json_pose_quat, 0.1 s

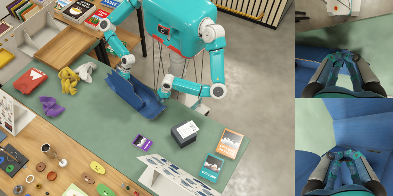R 443 -121 48, 44 -4 -90, -57 76 -31, 0, tips 0 -6 123, 7 0 122, 0 8 123, -8 0 123. L 336 166 49, 11 -21 -97, -70 68 -23, 0, tips 0 6 124, 8 0 124, 0 -6 125, -8 0 124. Base. Camera 994 894 1501, -34 -46 -82, -72 69 -8
{"right": {"position": [0.443, -0.121, 0.048], "rotation": [0.207, -0.336, 0.914, -0.096], "gripper": 0.000, "thumb": [0.000, -0.006, 0.123], "index": [0.007, 0.000, 0.122], "middle": [0.000, 0.008, 0.123], "ring": [-0.008, 0.000, 0.123]}, "left": {"position": [0.336, 0.166, 0.049], "rotation": [0.013, -0.382, 0.917, -0.117], "gripper": 0.000, "thumb": [0.000, 0.006, 0.124], "index": [0.008, 0.000, 0.124], "middle": [0.000, -0.006, 0.125], "ring": [-0.008, 0.000, 0.124]}, "base": [0.000, 0.000, 0.000]}

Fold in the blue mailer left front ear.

{"right": {"position": [0.441, -0.123, 0.031], "rotation": [0.192, -0.335, 0.917, -0.094], "thumb": [0.000, 0.019, 0.104], "index": [-0.023, -0.001, 0.097], "middle": [0.000, -0.024, 0.095], "ring": [0.025, -0.001, 0.095]}, "left": {"position": [0.364, 0.148, 0.053], "rotation": [-0.022, -0.386, 0.917, -0.101], "thumb": [0.000, 0.001, 0.121], "index": [-0.001, 0.000, 0.120], "middle": [0.000, 0.002, 0.120], "ring": [0.001, 0.000, 0.120]}}
